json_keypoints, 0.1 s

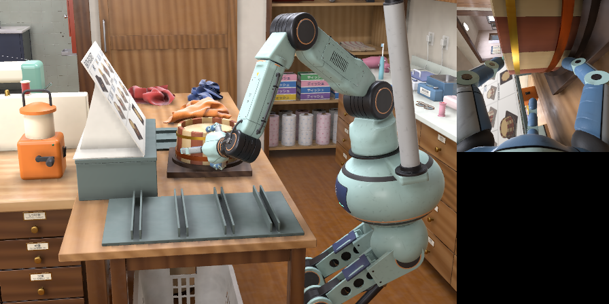R 476 85 94, 45 -85 -27, 34 45 -83, 104, tips 0 -60 146, 52 30 147, -52 30 146. Base. Camera 430 1839 633, -2 -95 -30, -100 2 0
{"arm": {"points": [422.2, 187.5, 127.3, 454.9, 57.7, 145.6, 497.3, 113.2, 43.1], "thumb": [0.0, -59.8, 146.5], "index": [51.9, 30.4, 146.5], "middle": [-52.1, 30.1, 146.2]}, "base": [0.0, 0.0, 0.000]}

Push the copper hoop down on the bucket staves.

{"arm": {"points": [423.1, 187.4, 126.8, 455.3, 56.9, 146.7, 498.9, 113.8, 41.4], "thumb": [0.0, -60.1, 146.5], "index": [55.9, 33.0, 145.9], "middle": [-52.4, 30.2, 146.2]}}
